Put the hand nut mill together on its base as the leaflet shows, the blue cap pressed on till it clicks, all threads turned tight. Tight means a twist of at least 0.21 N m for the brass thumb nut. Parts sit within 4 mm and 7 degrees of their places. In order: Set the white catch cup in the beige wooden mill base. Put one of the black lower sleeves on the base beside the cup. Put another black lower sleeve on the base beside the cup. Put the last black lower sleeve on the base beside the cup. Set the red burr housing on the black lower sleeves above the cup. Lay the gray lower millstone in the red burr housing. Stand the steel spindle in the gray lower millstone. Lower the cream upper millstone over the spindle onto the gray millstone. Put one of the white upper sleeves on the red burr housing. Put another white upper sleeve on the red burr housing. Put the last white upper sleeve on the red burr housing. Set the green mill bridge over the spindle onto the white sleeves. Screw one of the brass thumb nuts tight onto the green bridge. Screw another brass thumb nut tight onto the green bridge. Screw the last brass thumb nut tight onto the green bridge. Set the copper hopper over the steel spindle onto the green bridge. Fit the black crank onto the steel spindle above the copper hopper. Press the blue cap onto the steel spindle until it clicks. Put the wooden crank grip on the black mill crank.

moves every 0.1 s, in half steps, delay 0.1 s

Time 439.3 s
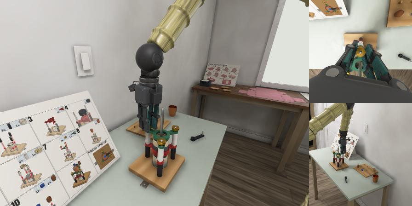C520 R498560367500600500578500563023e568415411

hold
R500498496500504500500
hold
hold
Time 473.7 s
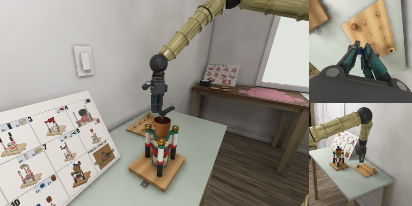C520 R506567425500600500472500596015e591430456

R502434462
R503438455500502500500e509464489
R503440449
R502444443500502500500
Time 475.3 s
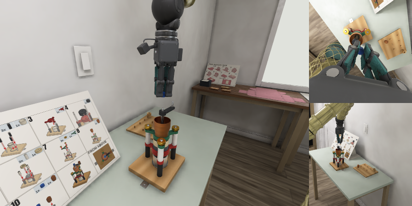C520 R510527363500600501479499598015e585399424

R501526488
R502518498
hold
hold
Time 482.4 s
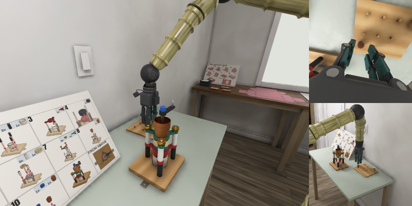C520 R497579413500600500559500581037e573431435

R500540502e490532503
R500542502
R500536500
R500526498
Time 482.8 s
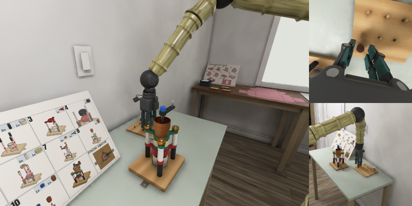C520 R497587413500600500559500581037e571437434

R500514498
hold
hold
R502498500500500500475
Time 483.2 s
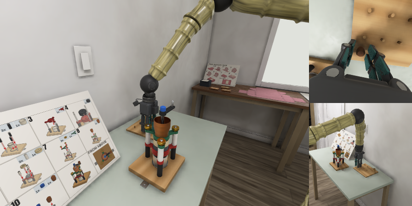C520 R496591413500600500559500581037e569440434

hold
hold
hold
R500500498
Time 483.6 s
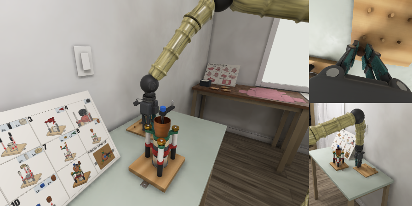C520 R496590413500600500559500581020e569440434

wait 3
R502480498
R502456496
R505432491e521454508
R510420483500498500500e527442507
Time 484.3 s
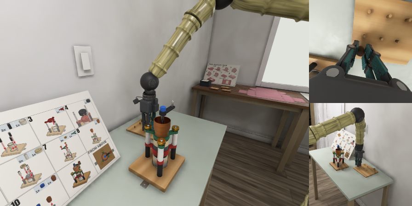C520 R496586413500600500559500581020e571436434

R515412472e528434501
R518408464e530428495
R525402453502498498500e531424489
R530396442500496498500
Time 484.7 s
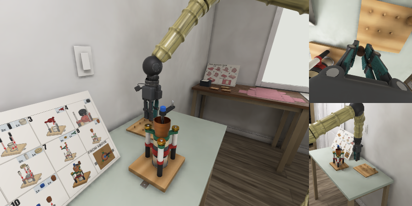C520 R500568408499600500558501581020e577422434

R535398434500496498500
R539400429e537422474
R539402428500498500500e540426476
R539404428500496498500e540432476
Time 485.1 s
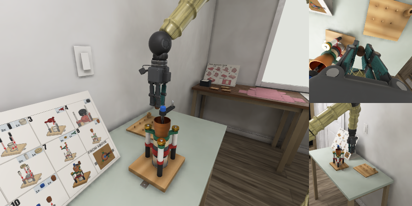C520 R507545394499600500556500583020e585403430

R537410430500496498500e536438476
R535420434e534446478
R529438447e526460481
R522460457500498498500e518474484
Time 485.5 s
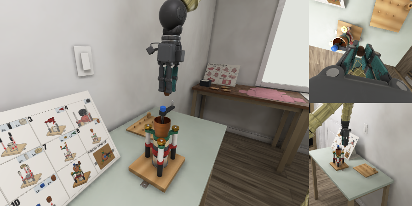C520 R515526380499600500555500584020e594389425

R513488472
R506508485
R501512494
hold
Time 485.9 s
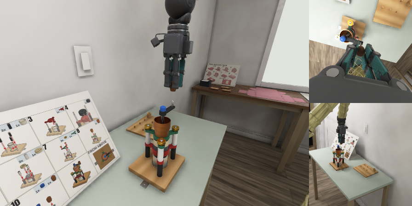C520 R519522373500600501554500584020e596386421

hold
hold
R502502498
R502506500
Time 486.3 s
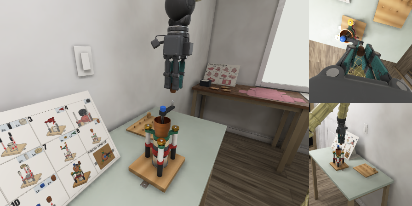C520 R519522373500600500554500584020e595386421

R500508500498500502500
R500510500
R502510502
R502510502498500500500
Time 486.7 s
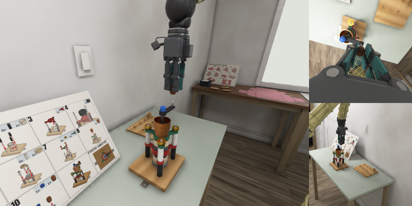C520 R519524373499600499554501584020e595386421

R502510500
R502510500
R500508500
R500508500
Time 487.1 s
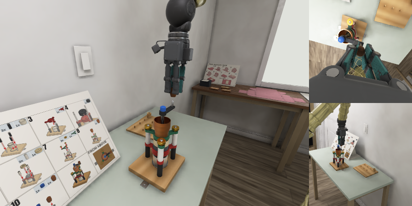C520 R519527374499600499554502584020e594387422

R500510500
R502510498
R500510498
R500510500e495508507
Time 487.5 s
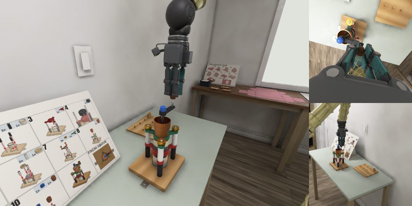C520 R519529374499600498554502584020e593388421

R500510500
R502510500
R502510498
R500508498
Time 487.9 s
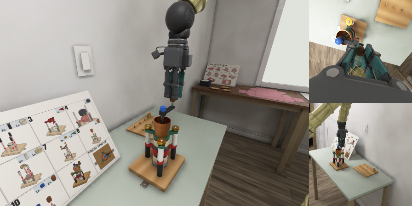C520 R519531374499600499554502584020e592390422

R500508498
R500510500
R500512500
R500510500
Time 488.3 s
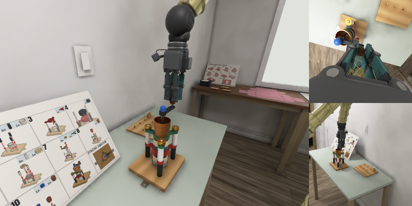C520 R519533374499600499554502584020e590391421

R500510500500498502500
R500510498
R500506498
R500502500
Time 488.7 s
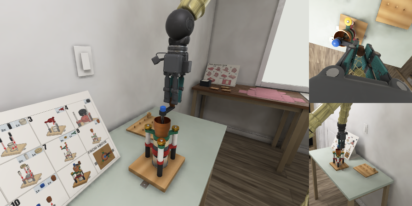C520 R519536374498600499553502585020e589391420

hold
hold
hold
R500502498500500500513
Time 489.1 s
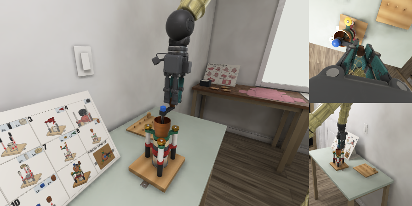C520 R519536374498600498553502585020e589391421

hold
hold
hold
R500486500
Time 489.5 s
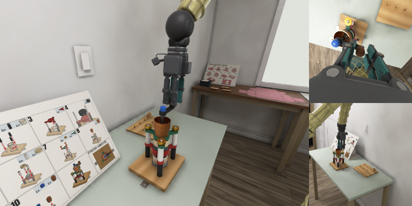C520 R519536374498600498553502585033e589392420

R500466500
R504442500500500500503e532478519
R514422499e547470523
R524412497500500500526
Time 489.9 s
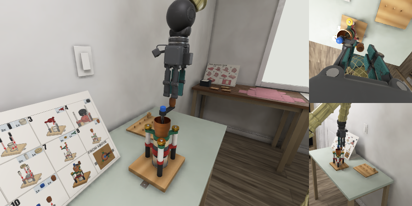C520 R520527374498600498553502585036e593389422

R536416498
R540432498
R534454496500500498500e542478516
R522476498
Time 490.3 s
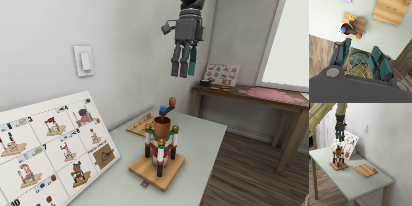C520 R527511373498600498553503585060e606379426

R508492501
hold
hold
hold
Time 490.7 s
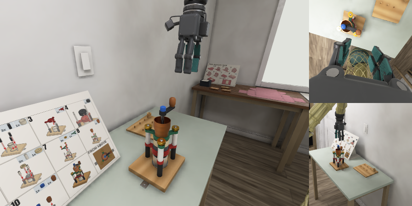C520 R529509374499600498553502585060e609378427

hold
hold
hold
hold
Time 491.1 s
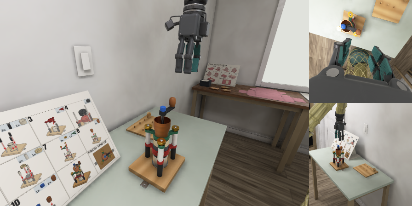C520 R529509374499600498553502585060e609378427

hold
hold
hold
hold
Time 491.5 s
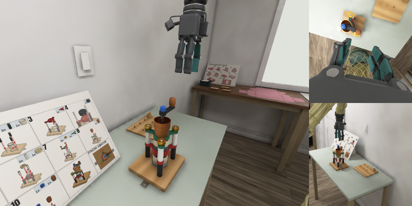C520 R529509374499600498553502585060e609378427

done
